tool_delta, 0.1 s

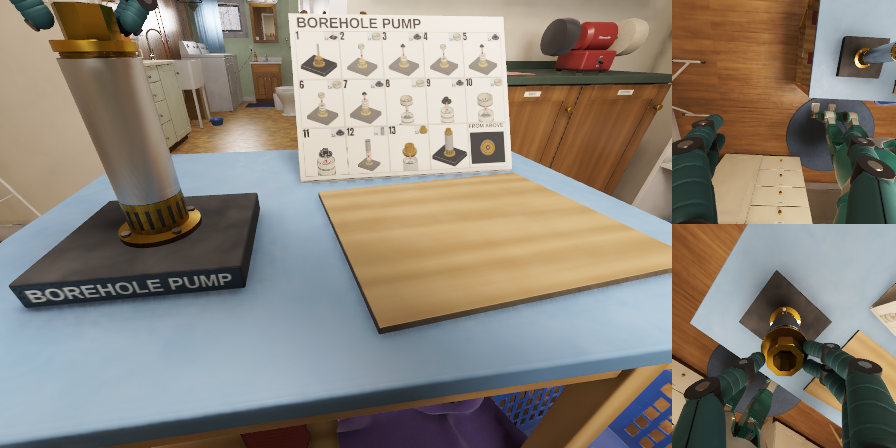R -201 -29 282, -1 100 -1, 63 1 78, 41, tips 0 -29 146, 12 29 147, -12 28 147. L -536 -284 82, 0 100 0, 99 0 13, 126, tips 0 75 145, 12 -74 147, -12 -74 147. Base. Head -8 31. Camera 208, 0 52 86, 100 0 0

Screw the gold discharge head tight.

R499500499499500442501i500500500m500500500 L500500500 B500500500
